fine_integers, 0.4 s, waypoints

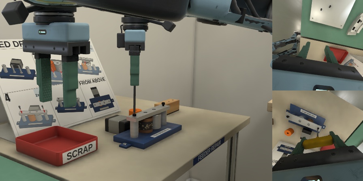R 481 86 173, 0 0 -100, -53 85 0, 79. L 439 390 181, 1 0 -100, 100 -6 1, 50. Base. Camera 55 748 289, 53 -83 -19, -84 -54 0
48086,8627,17256,-8650,30149,-6,7925,43869,39013,18145,22819,21459,86,5043,0,0,0

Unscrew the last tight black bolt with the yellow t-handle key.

48019,8725,17336,5240,30955,72,6929,43879,39026,18108,22820,21462,79,5043,-7,3,0
